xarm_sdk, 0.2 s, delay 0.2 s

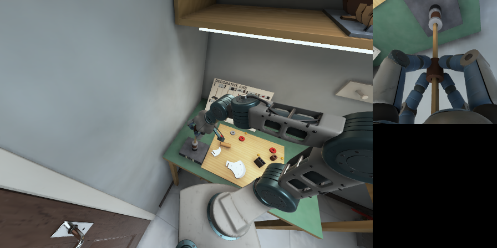R 417 106 255, 35 27 -90, 7 95 31, 27, tips 0 -22 157, 22 0 157, 0 24 157, -24 0 158. Base. Camera 16 163 771, 64 0 -77, 0 -100 0
arm.set_servo_cartesian([416.7, 105.5, 254.5, 161.0, 18.4, 169.5])
arm.set_gripper_position(141)
arm.move_thumb(0.0, -21.7, 156.9)
arm.move_index(21.9, 0.0, 156.8)
arm.move_middle(0.0, 24.0, 157.3)
arm.move_ring(-23.6, 0.0, 157.8)
base.move(0.0, 0.0, 0.0)

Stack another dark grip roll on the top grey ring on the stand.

arm.set_servo_cartesian([416.2, 105.3, 195.2, 159.2, 19.1, 168.9])
arm.set_gripper_position(61)
arm.move_thumb(0.0, -20.7, 156.5)
arm.move_index(20.0, 0.0, 156.1)
arm.move_middle(0.0, 20.6, 155.9)
arm.move_ring(-20.4, -1.0, 156.8)
base.move(-0.1, 0.0, 0.0)
